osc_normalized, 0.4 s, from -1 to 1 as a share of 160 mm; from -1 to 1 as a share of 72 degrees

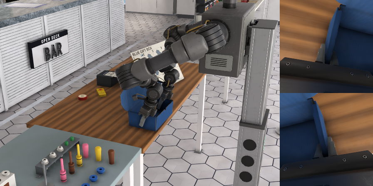R 423 -116 31, 34 -1 -94, -4 -100 0, 9. L 431 119 31, 34 -1 -94, -4 -100 0, 9. Base. Camera -248 1702 924, 37 -85 -39, -92 -40 -1

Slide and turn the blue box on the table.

[0.178, 0.094, 0.000, 0.001, 0.000, 0.058, 1.00, 0.072, 0.089, 0.003, 0.002, 0.001, 0.057, 1.00, 0.000, 0.000, 0.000]
